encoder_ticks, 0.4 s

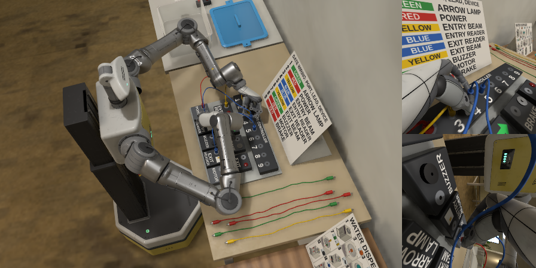R joints 53 47 -44 131 120 -65 -108, 398 23 895, 9 77 -63, -99 12 1, 2, tips 18 38 122, 19 63 124, 7 49 67, -12 47 59. L joints 72 51 -77 117 57 -34 85, 598 -42 891, -26 -58 -77, -92 40 1, 1, tips 18 -39 122, 19 -63 124, 7 -48 68, -11 -47 60. Torso joints 599. Base. Camera 315 -1079 2399, 2 56 -83, 97 -22 -13
2646,2578,1544,3535,3412,1304,821,2,18,38,122,19,63,124,7,49,67,-12,47,59,2868,2628,1173,3384,2696,1656,3015,1,18,-39,122,19,-63,124,7,-48,68,-11,-47,60,599,0,0,2048

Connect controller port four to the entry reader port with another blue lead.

2623,2574,1542,3526,3411,1305,794,0,19,50,118,21,52,118,7,49,67,-12,47,59,2865,2622,1165,3375,2699,1653,3008,0,21,-63,110,24,-42,110,7,-48,68,-11,-47,60,599,0,0,2048
